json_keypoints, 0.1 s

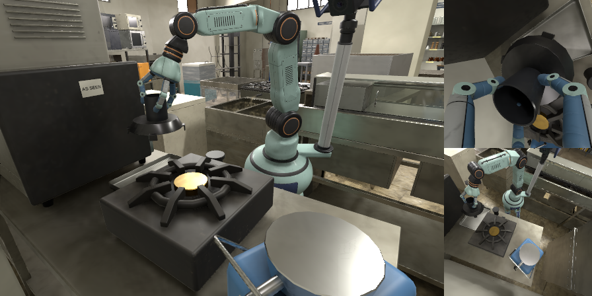R 268 -452 294, 20 -41 -89, 4 91 -41, 62, tips 0 -33 145, 37 24 146, -35 21 146. Camera 1017 -158 462, -92 -10 -39, -9 99 -3
{"arm": {"points": [243.5, -402.4, 400.8, 266.5, -489.3, 311.3, 269.7, -414.4, 277.2], "thumb": [0.0, -33.1, 144.6], "index": [36.9, 24.0, 146.1], "middle": [-34.6, 20.9, 146.2]}}

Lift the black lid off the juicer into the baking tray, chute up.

{"arm": {"points": [219.2, -422.4, 366.0, 233.8, -504.5, 273.3, 241.3, -443.8, 245.2], "thumb": [-1.0, -27.1, 143.6], "index": [7.8, 16.2, 137.1], "middle": [1.2, 10.8, 131.3]}}
